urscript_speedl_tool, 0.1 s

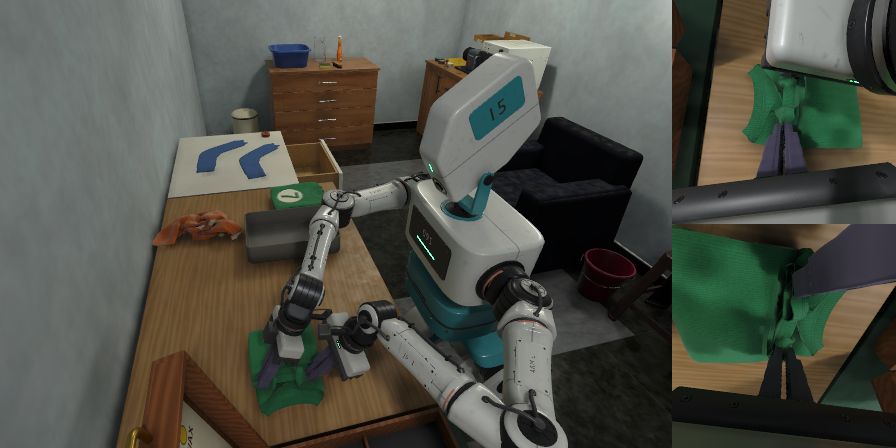R -147 782 482, -39 90 -19, 25 -10 -96, 7. L -36 781 499, -50 86 9, -36 -30 88, 4. Base. Camera 1592, 1 58 81, 100 -2 0

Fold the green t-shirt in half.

speedl(in_tool([0.000, 0.000, 0.000, 0.00, 0.00, 0.00]), a=5) # right
rq_move(239) # right
speedl(in_tool([0.000, 0.000, 0.000, 0.00, 0.00, 0.00]), a=5) # left
rq_move(252) # left
set_base([0.000, 0.000, 0.00])
